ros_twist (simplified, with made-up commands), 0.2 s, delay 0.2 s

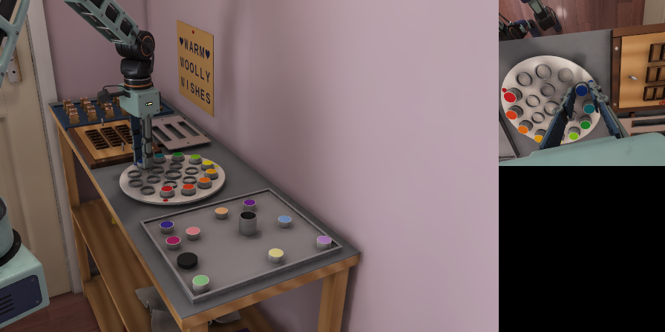R 500 245 43, -1 0 -100, 9 100 0, 33. Camera -102 -724 568, 64 63 -44, 71 -70 3

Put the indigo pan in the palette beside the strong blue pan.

twist: {linear: {x: 0.000, y: 0.000, z: 0.018}, angular: {x: 0.00, y: 0.00, z: 0.00}}
gripper: {position: 0.041}
